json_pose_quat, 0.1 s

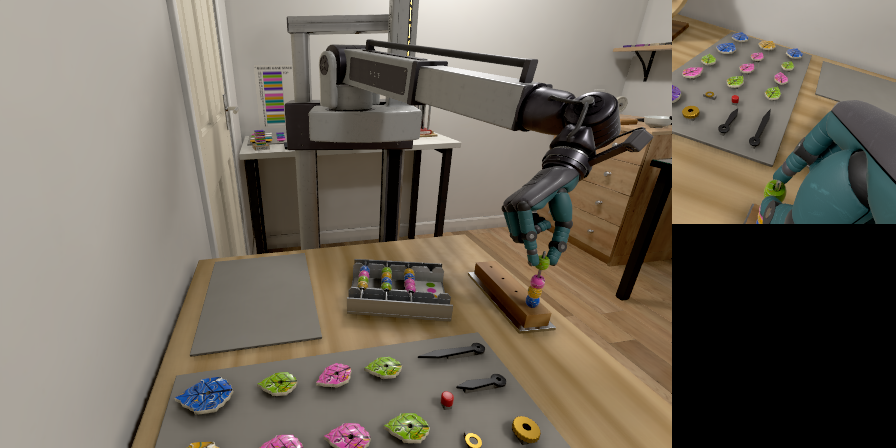R 786 271 116, 43 6 -90, 13 -99 0, 0, tips 15 34 121, 16 61 122, 7 32 70, -8 29 64, -17 31 56. Camera 1247 -14 372, -92 -3 -40, -2 100 -2
{"arm": {"position": [0.786, 0.271, 0.116], "rotation": [0.017, -0.973, -0.065, -0.221], "gripper": 0.000, "thumb": [0.015, 0.034, 0.121], "index": [0.016, 0.061, 0.122], "middle": [0.007, 0.032, 0.070], "ring": [-0.008, 0.029, 0.064], "little": [-0.017, 0.031, 0.056]}}

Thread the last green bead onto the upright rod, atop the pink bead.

{"arm": {"position": [0.785, 0.271, 0.102], "thumb": [0.016, 0.045, 0.118], "index": [0.018, 0.049, 0.119], "middle": [0.007, 0.032, 0.071], "ring": [-0.008, 0.029, 0.063], "little": [-0.016, 0.031, 0.058]}}
